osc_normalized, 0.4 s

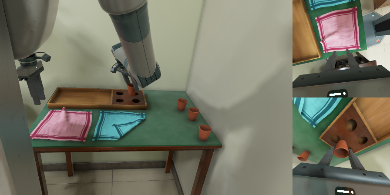R 694 -423 102, 23 -36 -91, 83 55 -1, 57. L 501 39 133, -2 -11 -99, -98 18 0, 40. Base. Camera -385 -221 591, 86 -23 -45, -21 -97 9

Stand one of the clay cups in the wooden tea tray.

[0.323, 0.257, -0.020, 0.000, 0.000, 0.000, 0.18, -0.001, 0.002, 0.000, 0.000, 0.000, 0.000, 0.38, 0.000, 0.000, 0.000]
